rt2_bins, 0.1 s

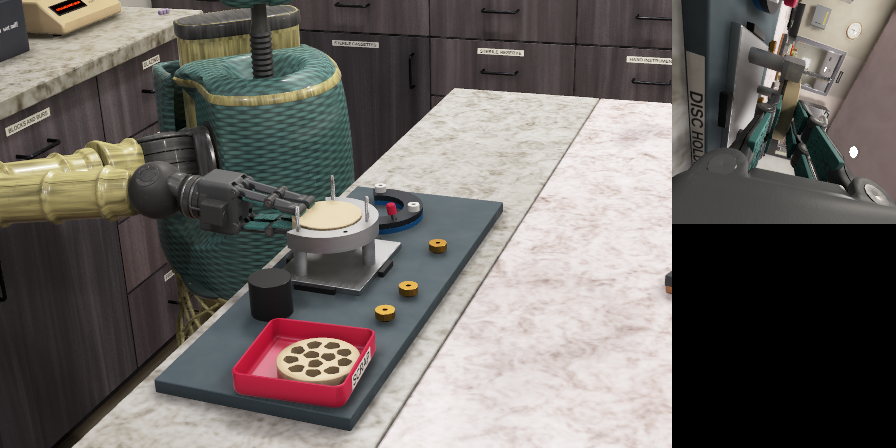R 708 -144 1106, 69 73 -5, 3 3 100, 17. Camera 2058 -536 1700, -87 29 -40, 34 94 -5

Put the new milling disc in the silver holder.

0 128 128 127 129 127 128 254
